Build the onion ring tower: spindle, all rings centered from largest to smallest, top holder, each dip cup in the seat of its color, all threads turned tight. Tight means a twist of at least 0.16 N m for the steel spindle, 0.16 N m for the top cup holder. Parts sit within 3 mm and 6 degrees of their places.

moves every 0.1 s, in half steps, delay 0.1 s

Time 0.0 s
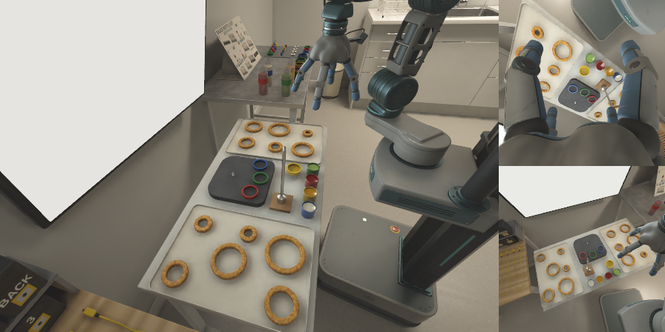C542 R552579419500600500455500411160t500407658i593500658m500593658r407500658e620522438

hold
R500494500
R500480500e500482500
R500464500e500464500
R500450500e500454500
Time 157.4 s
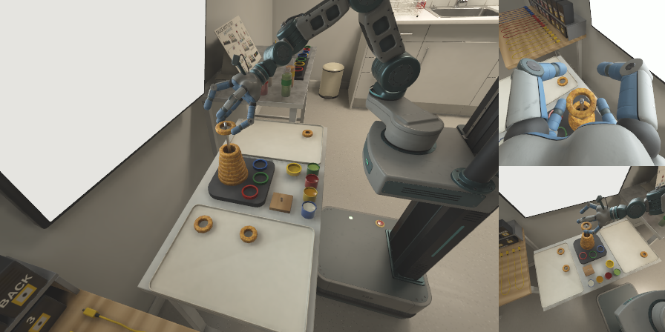C542 R472590404431547445482563576085t500452657i549500657m500556658r442500658e576520445

R500578500
R502560501e475532504
R502540501
R502526501
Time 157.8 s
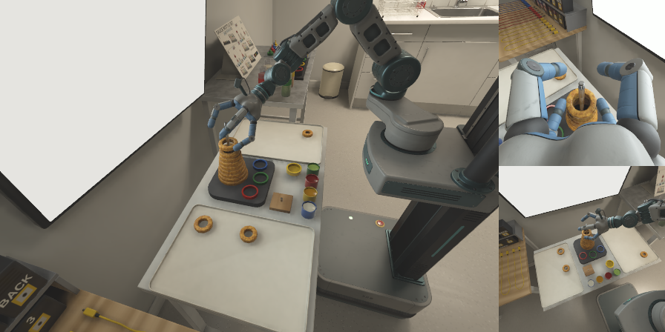C542 R472605404431547445482563576085t500452657i549500657m500556658r442500658e569527446

hold
R500504500
hold
hold
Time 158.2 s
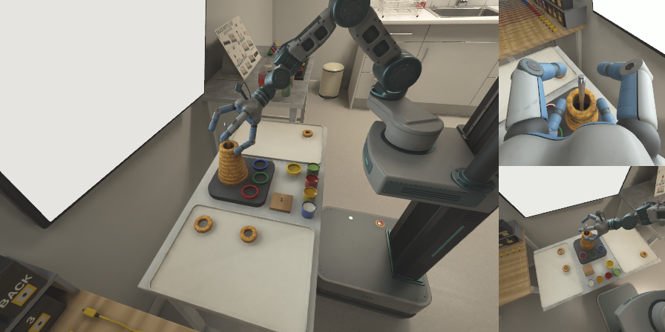C542 R472607404430547445482563576085t500452657i549500657m500556658r442500658e567529446

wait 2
Rm500496500
Rt500495501i504500501m500499500r502500500
Rt500490501i510500501m500503500r499500500
Rt500488500i512500500m500505500r497500500
Rt500492500r497500500
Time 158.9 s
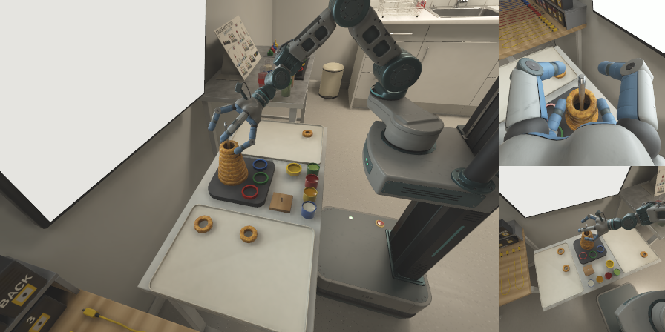C542 R472607404431547445483563576091t500447658i552500658m500557658r441500658e567528446

Rm500503500
Rr499500500
hold
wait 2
R498484499502498501500t500494500i506500500m500506500r494500500
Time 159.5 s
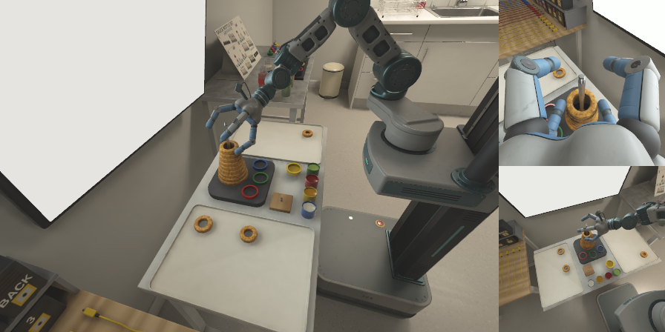C542 R472607404431547445483563576103t500439658i561500657m500561658r439500658e567528446

R495466496503496499500
R484454486507494492500
R472456471512490485500t500501500i499500500m500499500r501500500
R458458457518486481500i499500500m500499500r501500500
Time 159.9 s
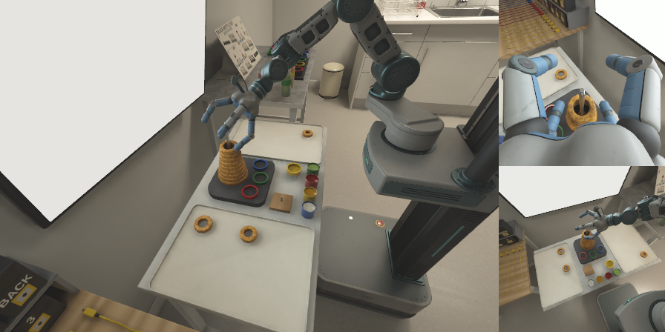C542 R470600402434551445482560578114t500434658i566500657m500566658r434500658e569526446

R451462448521482478500t500504500i497500500m500497500r503500500
R451470442523482476500i495500500m500496500r505500500
R455486437525482477500t500504500i496500500m500496500r504500500
R457506431526482480500i495500500m500496500r504500500
